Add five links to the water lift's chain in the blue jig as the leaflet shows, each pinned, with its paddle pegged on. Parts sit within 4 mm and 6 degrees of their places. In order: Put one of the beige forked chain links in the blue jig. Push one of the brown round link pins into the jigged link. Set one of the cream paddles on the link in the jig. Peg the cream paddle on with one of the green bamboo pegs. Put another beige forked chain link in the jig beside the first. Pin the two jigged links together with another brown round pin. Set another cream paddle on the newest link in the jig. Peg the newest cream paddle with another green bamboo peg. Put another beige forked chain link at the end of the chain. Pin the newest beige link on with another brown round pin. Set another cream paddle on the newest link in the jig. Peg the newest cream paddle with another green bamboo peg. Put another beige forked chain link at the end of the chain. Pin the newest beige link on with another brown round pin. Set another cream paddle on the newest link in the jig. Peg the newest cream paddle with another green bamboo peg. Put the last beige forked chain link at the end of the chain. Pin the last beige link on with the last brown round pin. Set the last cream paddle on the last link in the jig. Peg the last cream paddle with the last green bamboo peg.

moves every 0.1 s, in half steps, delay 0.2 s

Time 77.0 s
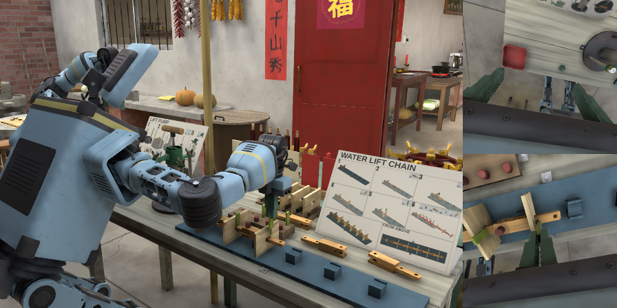C517 R527635522500600500576500435005e479597465 L373576670501600500577499436110e307557681

R495506505
R491512509
R493516507
R498518502
R500522500
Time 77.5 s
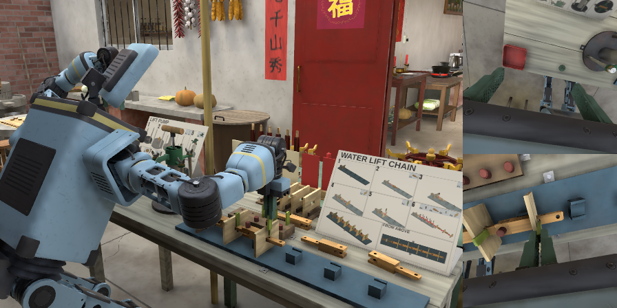C517 R526637523500600500576500435005e479597465 L373576670501600500577499436110e307557681

R500526500
R500524500
R500518500
R500510500
hold
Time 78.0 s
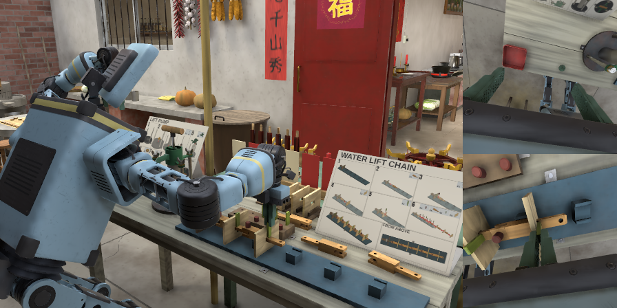C517 R526643524500600500576500435005e479597464 L373576670501600500577499436110e307557681

hold
R500500500500500500515
hold
hold
hold
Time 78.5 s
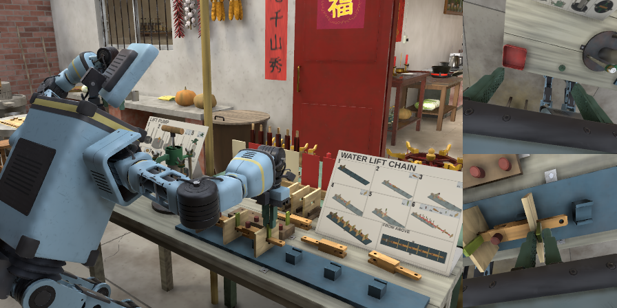C517 R526644524500600500576500435020e479597464 L373576670501600500577499436110e307557681

hold
hold
R500484502500502500500
R503472506500506500505
R516472529500526500500
R531478551500548500508
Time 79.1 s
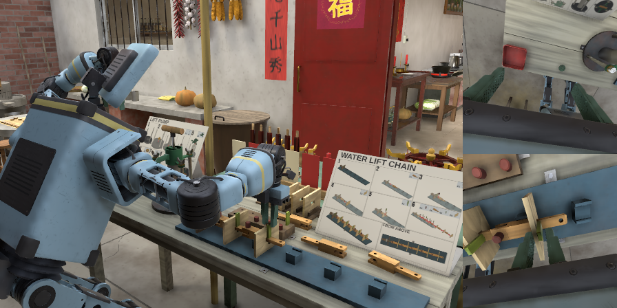C517 R526641524500600500575500434022e479597465 L373576670501600500577499436110e307557681

R538486564500558500500
R539492566500560500505
R539496568500560500500
R539498568500562500506
R539498566500562500500e538476564 Le498500500
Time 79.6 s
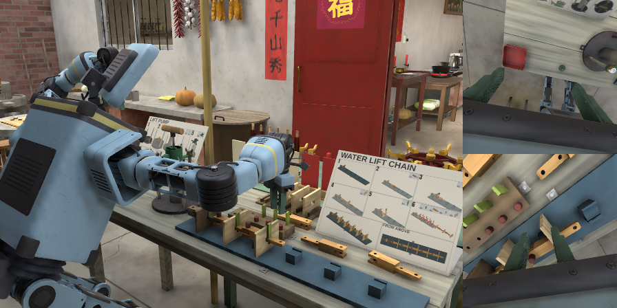C517 R535637539500600500537500407035e489592475 L373576670501600500577499436110e307557681

R539500566500562498505e533474565
R539502566500560498500
R539510566500560500505
R539518566500562500500
R539530566500560498504
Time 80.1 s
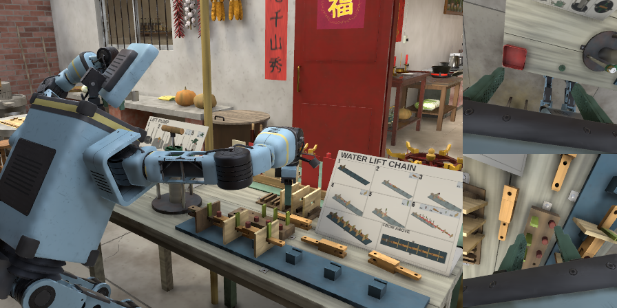C517 R547638559499600500473499404051e501585498 L373576670501600500577499436110e307557681

R534548559500552498500
R528562548500544498500
R516556527500526498500e507514535
R507540509500510498500e502504514
R502520500e501502504
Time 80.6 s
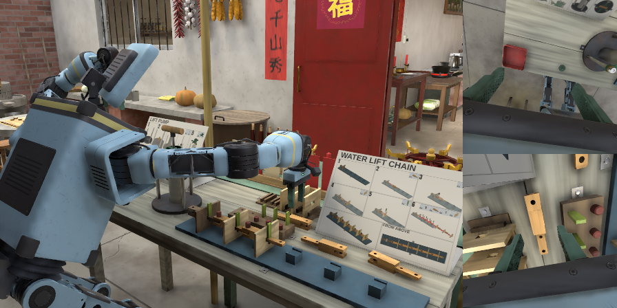C517 R555650573500600499435499424055e505587514 L373576670501600500577499436110e307557681

hold
hold
hold
hold
hold
R500512500
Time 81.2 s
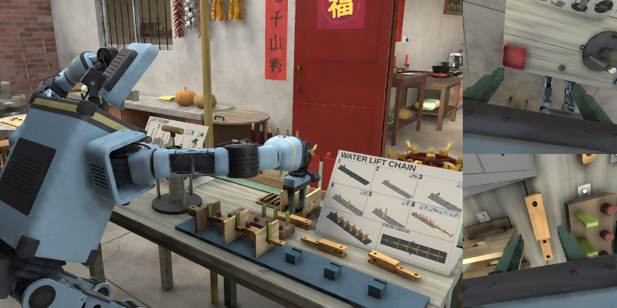C517 R555653574500600500434500425055e505588516 L373576670501600500577499436110e307557681

R498528500
R498544500
R498550498
R500542500
R500528500
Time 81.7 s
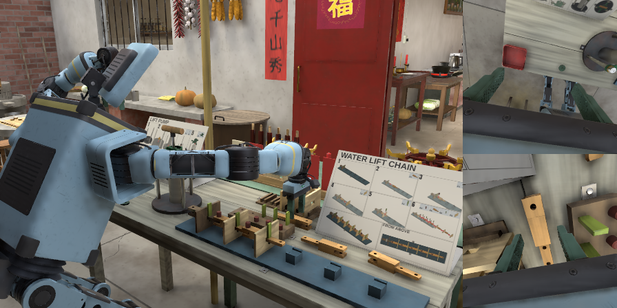C517 R555662573500600500434500425055e506591517 L373576670501600500577499436110e307557681

R500514500
hold
hold
R500500500500500500460
R500500500500500500460
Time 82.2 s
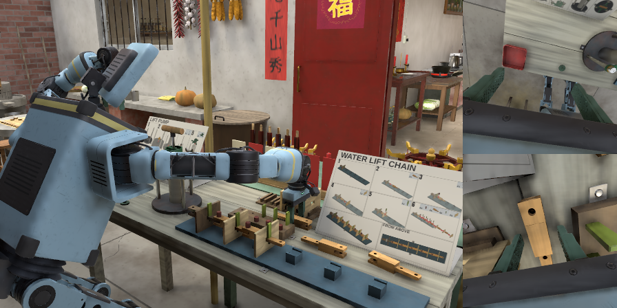C517 R555666573500600500434500425055e506593517 L373576670501600500577499436110e307557681

R500500500500500500460
R500500500500500500467
hold
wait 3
R500484500
R500464498500496500500
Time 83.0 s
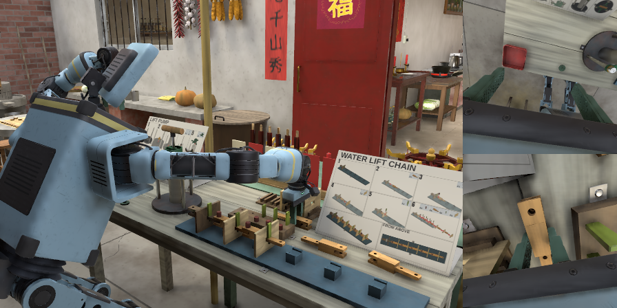C517 R555666573500600500434500425027e506593517 L373576670501600500577499436110e307557681

R499434492500488500500
R500416486500476500500e499468482
R500418474500460502500e495468475
R499436464500444502500
R501456462500436500500
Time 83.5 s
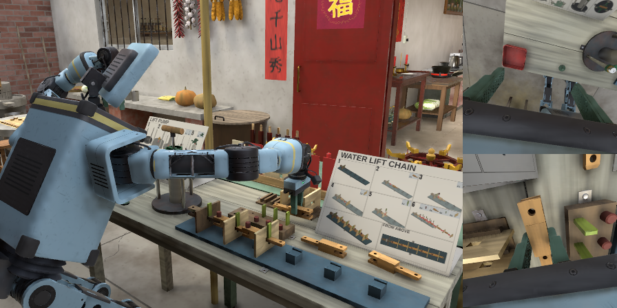C517 R555650571500600500445500417027e505586512 L373576670501600500577499436110e307557681

R502474460500436500500
R502488460500436500500
R499496462500436500500
R499498462498436500500
R502500460498436500500e489500474
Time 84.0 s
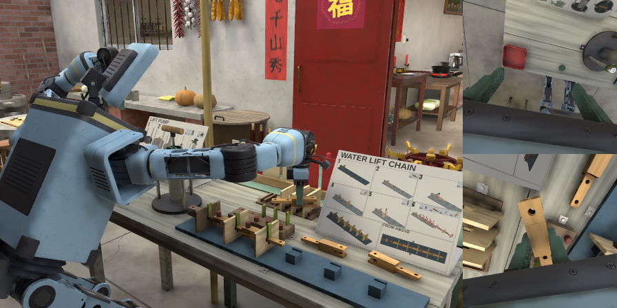C517 R555642560500600500502500400027e503586503 L373576670501600500577499436110e307557681

R502500460500434500500e489500474
R501500462500436500500e490502472
R500500460500436500500
R500500460500434500500
R502500460500436500500
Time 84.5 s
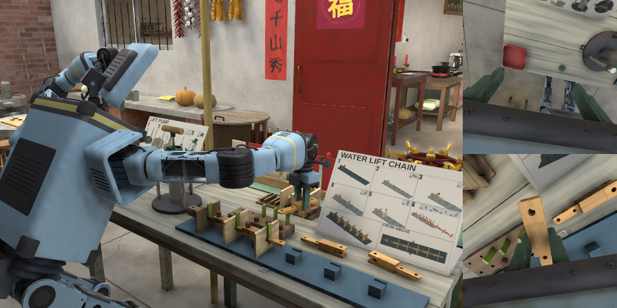C517 R555642550500600500555500416027e501587496 L373576670501600500577499436110e307557681

R502500460500436500500
R499500462498434500500
R499500462498434500500
R502500460500436500500
R502500460500436500500
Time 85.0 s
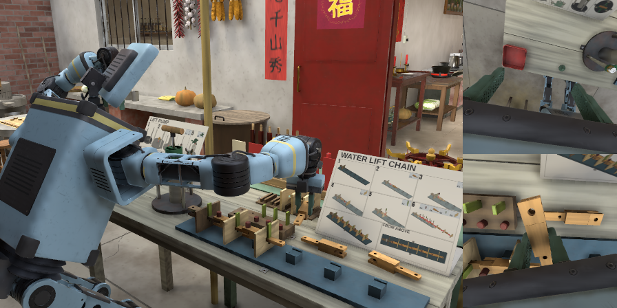C517 R555642539500600500593500464027e497589489 L373576670501600500577499436110e307557681

R502500460500436500500
R501500462500436500500
R499502462500434500500
R500504460500434500500
R501508462500438500500
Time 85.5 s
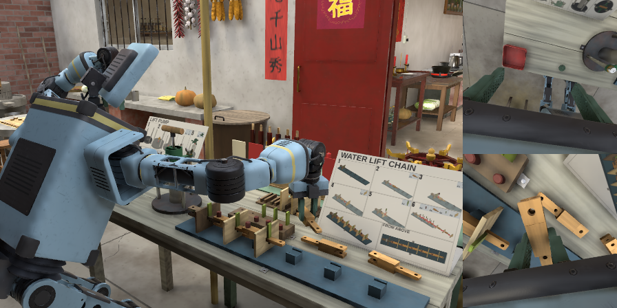C517 R556642527500600500595500531027e493591481 L373576670501600500577499436110e307557681

R501512464500442500500
R500516474500456500500
R500516484500474498500
R501510494500488498500
R500502498500496500500
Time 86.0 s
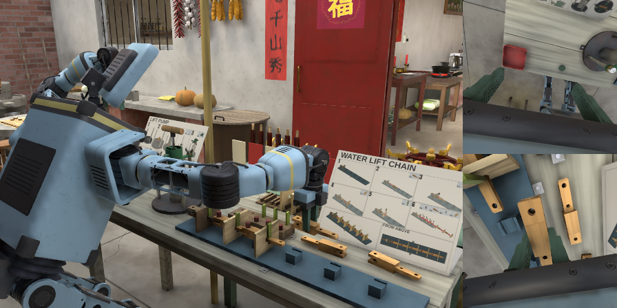C517 R556645518500600500568500573027e491592477 L373576670501600500577499436110e307557681

hold
hold
R493504491
R485508476
R474516454
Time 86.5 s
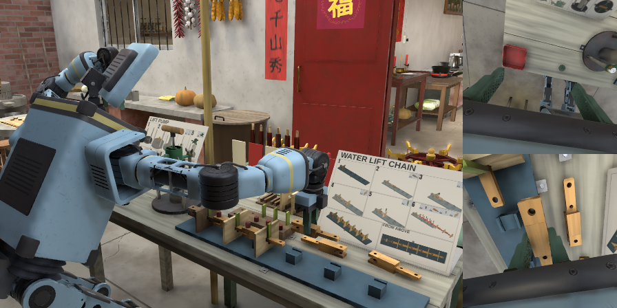C517 R556645517500600500565500576027e490592476 L373576670501600500577499436110e307557681

R466524441
R471532449
R482534467
R492530487
R494522501
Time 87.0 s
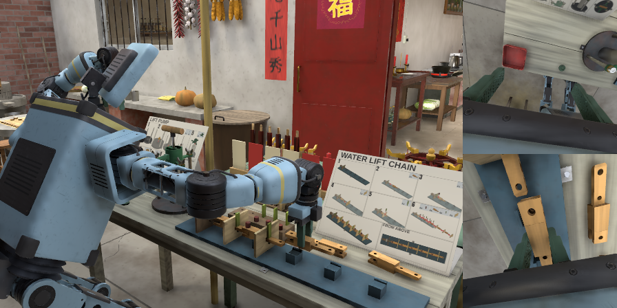C517 R549652505501600500565499576027e482594467 L373575670501600500577499436110e307557681

R489510509
R486504512500500500500
R484500514
R482500516
R481500518
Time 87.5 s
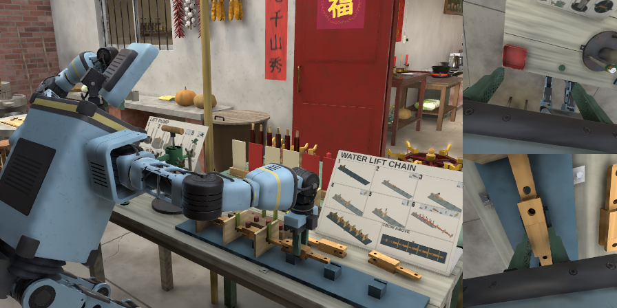C517 R546656506500600500565500576027e481594466 L373576670501600500577499436110e307557681

R484500514
R491500509
hold
hold
R500500500500500500513
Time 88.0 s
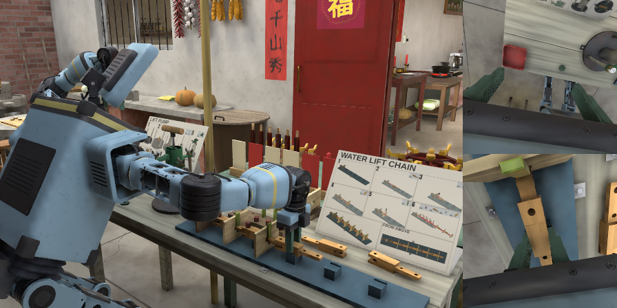C517 R542656509500600500565500576027e480594465 L373576670501600500577499436110e307557681

hold
hold
hold
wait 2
R500486500
R500470502
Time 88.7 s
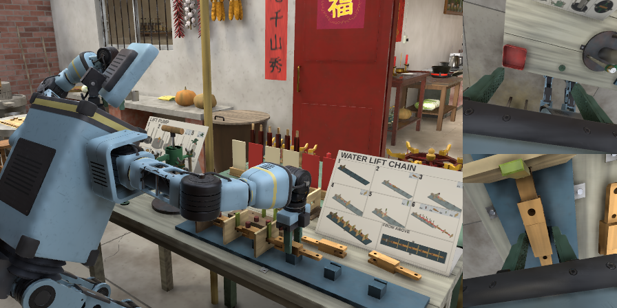C517 R542656509500600500565500576040e480594465 L373576670501600500577499436110e307557681

R496446512500504500500e502504502
R490430525500510500500e505502505
R479436550500518500500e514496514
R472452573500528500500e521494521
R466470584500532502500
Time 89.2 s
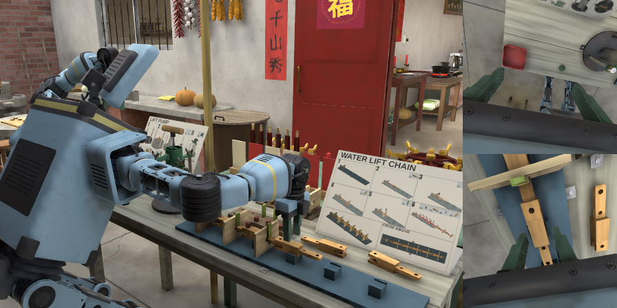C517 R541645512500600500568500573040e480594465 L373576670501600500577499436110e307557681

R466482586500534502497
R466492586500534502497
R465498588500534500500
R465502588500534500500
R465508588500534500500
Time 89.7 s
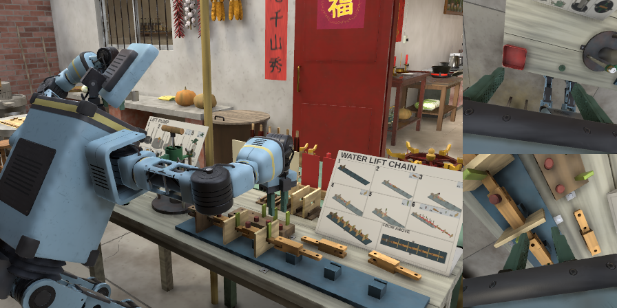C517 R531637537500600500588500547037e489592475 L373576670501600500577499436110e307557681

R465516588500534500500
R466526584502534500500e531492551
R470540573502530500500e528494548
R478552557500522500500e520500541
R487550535500512500500
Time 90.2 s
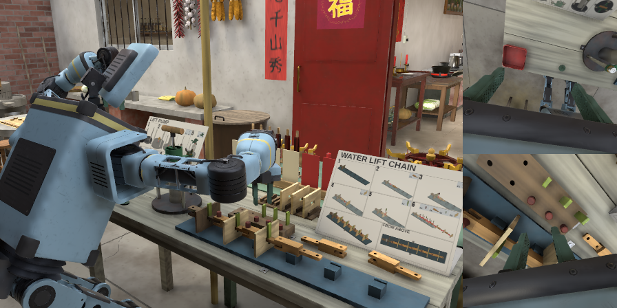C517 R522641561501600500599499517037e498590489 L373575670501600500577499436110e306557681

R496534514502506500500
R498518502
hold
R500500500
hold
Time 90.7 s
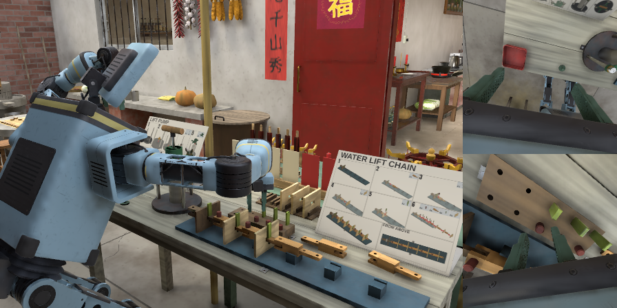C517 R519651567500600500600500508037e499591493 L373576670501600500577499436110e306557681

R502502500
R500508498
R500518498
R500530498
R500536500
R500530500
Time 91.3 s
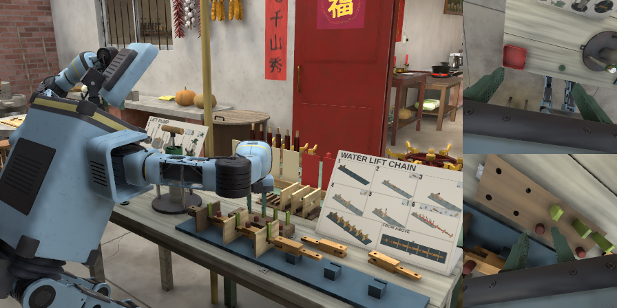C517 R519654567500600500600500508037e499592493 L373576670501600500577499436110e306557681

R500520500
R500512500
hold
hold
R500498500500500500463
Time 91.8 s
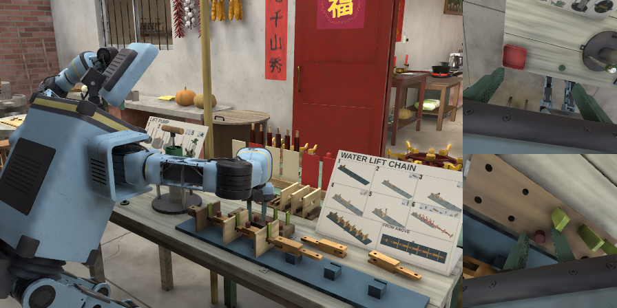C517 R519660567500600500600500508037e499593493 L373576670501600500577499436110e306557681

hold
hold
hold
hold
hold
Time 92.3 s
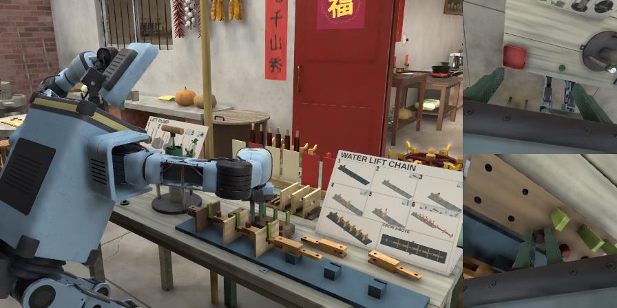C517 R519660567500600500600500508015e499593493 L373576670501600500577499436110e306557681

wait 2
R500486500
R500466500
R500438500
R500414498
R501402494500502500500
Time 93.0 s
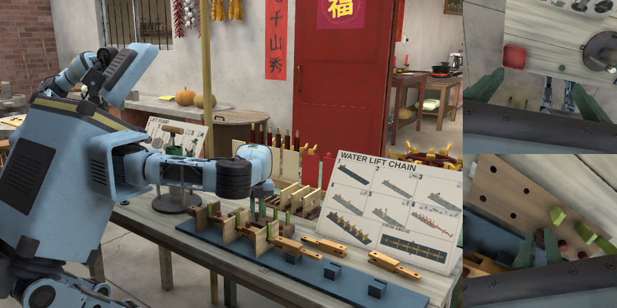C517 R519652567500600500600500508015e499592492 L373576670501600500577499436110e306557681

R504404486500506502500
R511426463498516502500
R516454442498526500500
R520478428500532500500
R523494424500536500500
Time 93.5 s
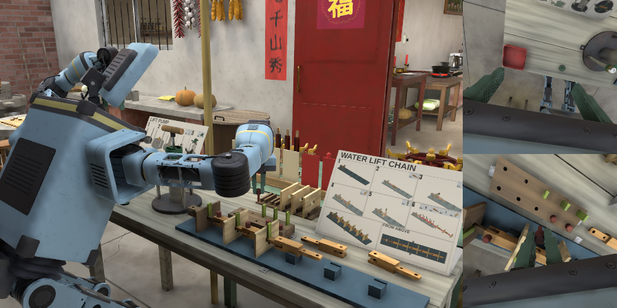C517 R521631561500600500600500499015e498589490 L373576670501600500577499436110e306557681

R523500422500536500500
R523500422500534500500
R523500420500536500500
R523502420498536500500e469512459
R523502422498534500500e470516466 Le502504502
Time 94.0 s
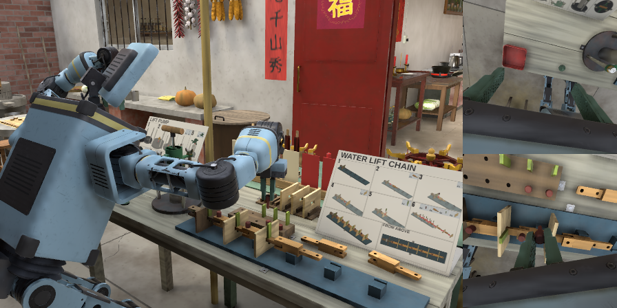C517 R528629537500600500593500463015e488591474 L373576670501600500577499436110e306557681

R523504424500534500500e470516468
R519524434500530500500
R514546445498524502500
R511546467500514500500
R504536488
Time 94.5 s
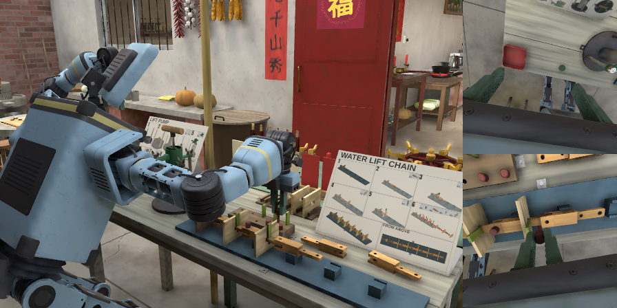C517 R533635518500600499578500437015e480594465 L373576670501600500577499436110e307558681

R500520498500502500500
hold
hold
hold
R500508502
R500514502
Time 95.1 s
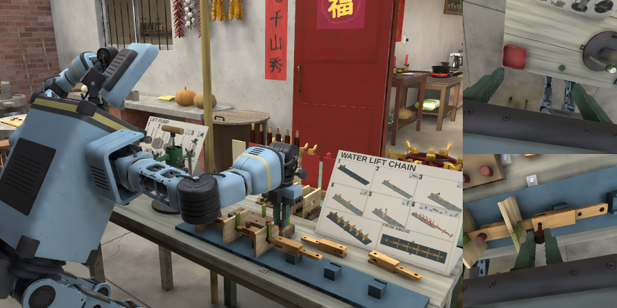C517 R534640517500600500576500435015e479594464 L373576670501600500577499436110e307558681

R500516500
R500516500
R500520500
R500522500
R500524500
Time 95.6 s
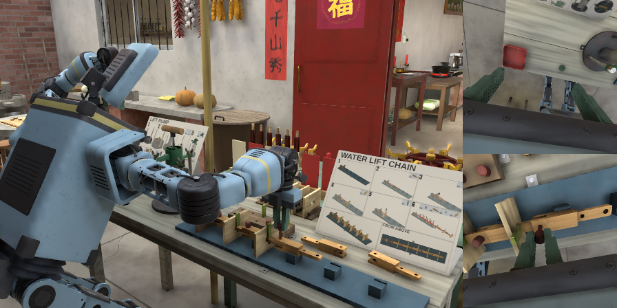C517 R534643517500600500576500435015e479594464 L373576670501600500577499436110e307558681

R500524500
R500520500
R500514500
R500508500
hold
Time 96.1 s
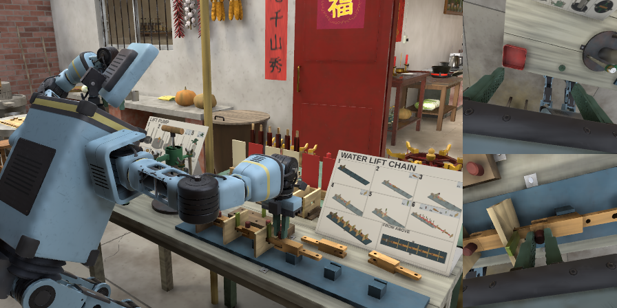C517 R534649517500600500576500435015e479594464 L373576670501600500577499436110e307558681

hold
hold
R500500500500500500514
hold
hold
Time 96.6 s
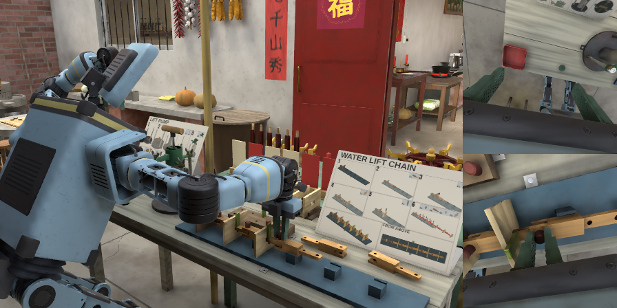C517 R534650517500600500576500435019e479594464 L373576670501600500577499436110e307558681

hold
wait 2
R500492500
R500482500
R500470500
R500460500
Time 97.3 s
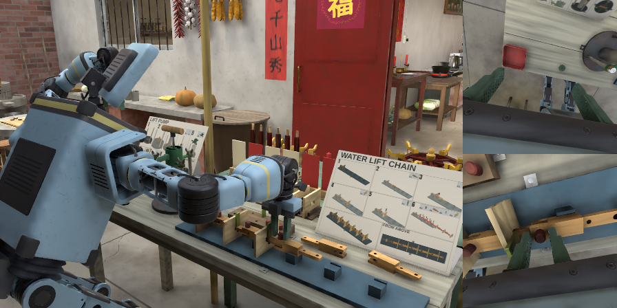C517 R534648517500600500576500435029e479594464 L373576670501600500577499436110e307558681

R500466500e501504504
R500478500e500504502
R500490500e500504502
hold
hold
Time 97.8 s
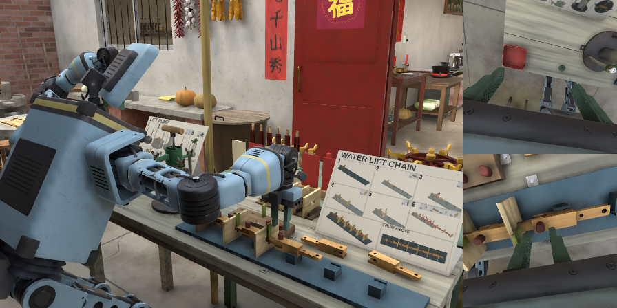C517 R534641517500600500576500435029e479595464 L373575670501600500577499436110e307557681

hold
B500499500
B500495500
B500490500
B500484500
B501480500
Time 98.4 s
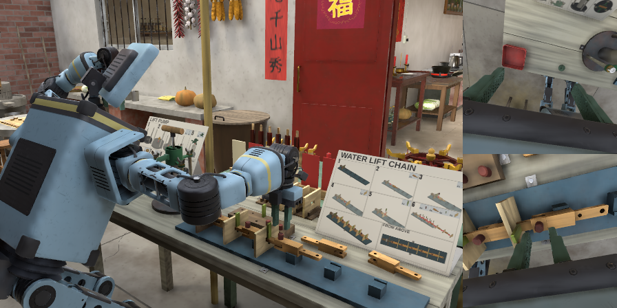C517 R535641516500600500576500435029e480595463 L375576669501600500577499436110e308558679

B501476500
B501472500
B501469501
B501466501
B501465500
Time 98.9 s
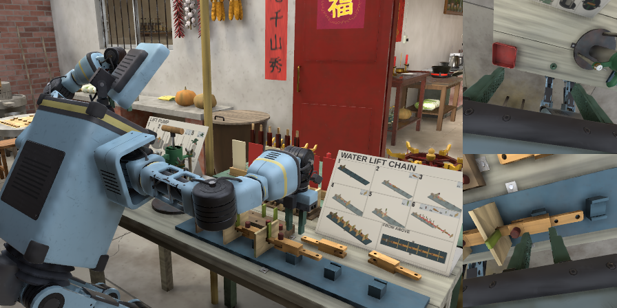C517 R546641507500600500576500435029e491595454 L386576660501600500577499436110e319558671

B501465500
B501464500
B501465500
B501467500
B501469501
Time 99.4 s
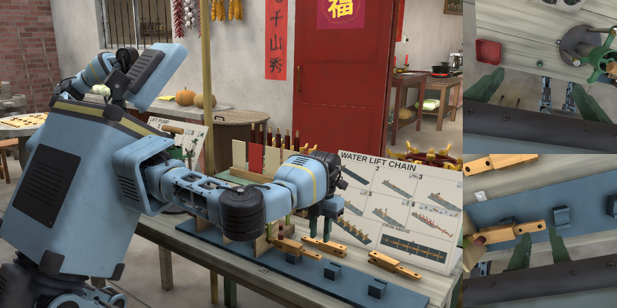C517 R560641496500600500576500435029e504595444 L399576649501600500577499436110e332558661

B501472501
B501476500
B501480500
B500485500
B500490500
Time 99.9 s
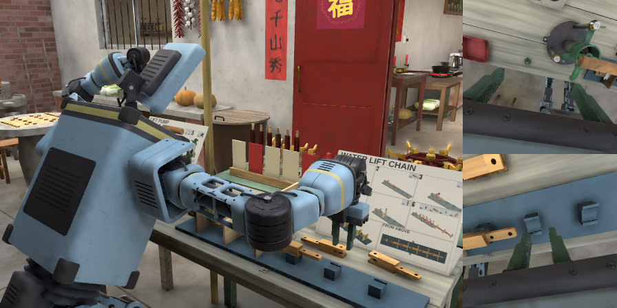C517 R573641486500600500576500436029e517595434 L412575639501600500577500436110e344558650

B500495500
hold
hold
hold
hold
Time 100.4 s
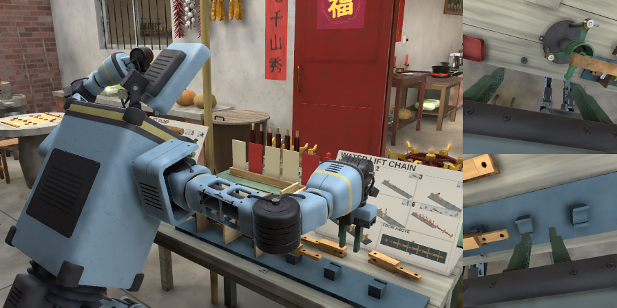C517 R575641484500600500576500436029e521595431 L414576637501600500577499436110e348558647

R500500502
R498494514
R495486534
R489486565
R483490591
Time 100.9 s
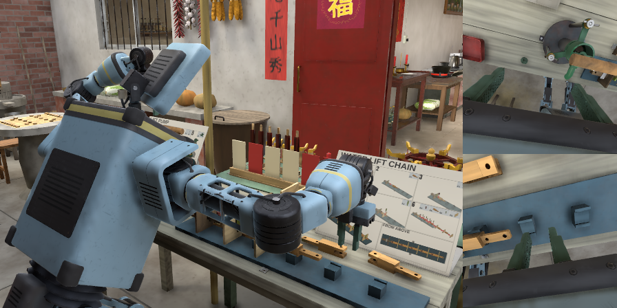C517 R575640488500600500576500436029e522594433 L414576636501600500577499436110e348558647

R483494605
R483496609
R481498608
R481498608
R483498609
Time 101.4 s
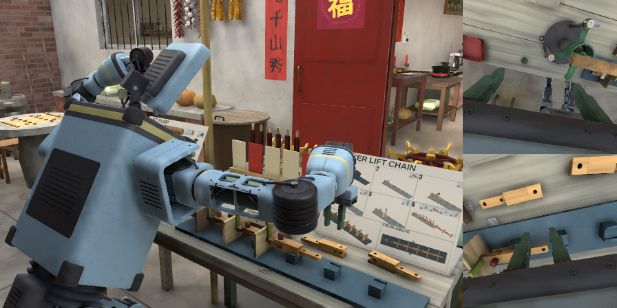C517 R570638515500600500577500436029e535591448 L415576637501600500577499436110e348558647

R483500607e539482582 Le502500500
R481500608
R481498608
R481500608500502500500
R483500609
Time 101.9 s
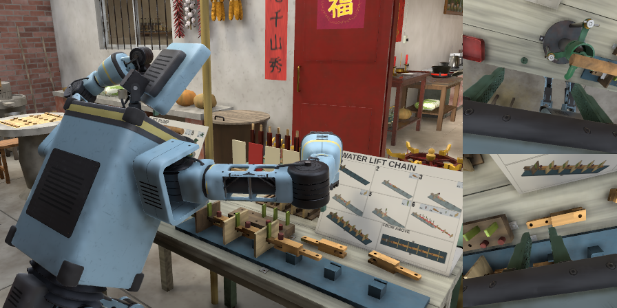C517 R565638546500600500577500436029e545587472 L414576637501600500577500436110e348558647

R483500607e511488596
R483500607e504484602
R483498609
R481500608500500498503
R481500608
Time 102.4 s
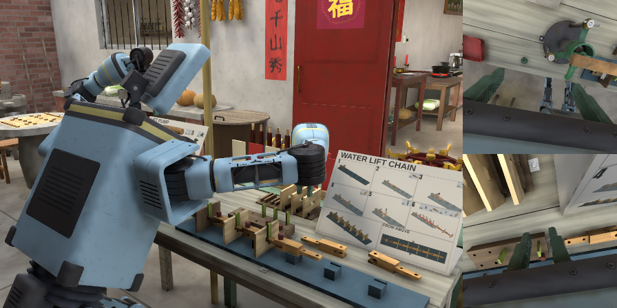C517 R560638576499600499576500435029e547584500 L414576637501600500577500436110e348558647

R483500607
R483498605
R484500599
R488500575
R491500547
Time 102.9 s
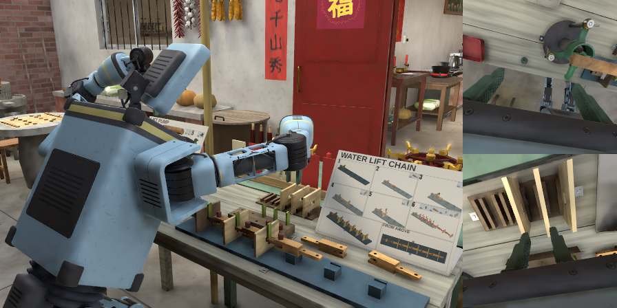C517 R555638602500600499576500435032e541585524 L415576637501600500577500436110e348558647

R497500522e487496522
R501500506e495494503
R502498500502500500500
hold
R500504498
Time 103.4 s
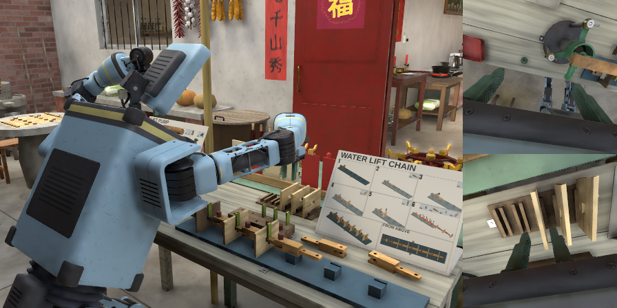C517 R554638611500600500576500435032e534585537 L415575636501600500577499436110e348558647

R502514500
R504530501
R504546501
R504556499
R502548498
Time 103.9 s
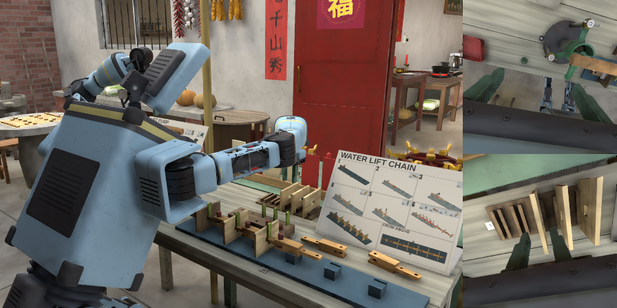C517 R554644611500600500576500435032e535588537 L414576637501600500577499436110e348558647

R502532500
R500514500
hold
R500500500
R500500500500500500468
